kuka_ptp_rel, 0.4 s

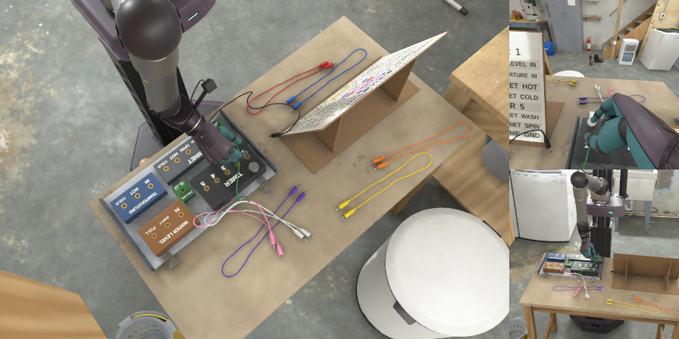R joints 16 66 -6 130 -38 -63 41, 406 10 111, 12 54 -83, 97 -23 -1, 11, tips 14 28 124, 15 65 126, 6 44 74, -10 40 65, -21 40 56. Torso joints 867. Base. Camera 845 -233 1149, -33 21 -92, 63 77 -5

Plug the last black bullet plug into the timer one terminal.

PTP_REL {A1 -4.65, A2 -7.45, A3 2.82, A4 -3.68, A5 -12.26, A6 22.32, A7 16.17}
GRIP(12.2)
SET_little({little_x -0.4, little_y 0.0, little_z 2.4})
SET_torso({t1 0.9})
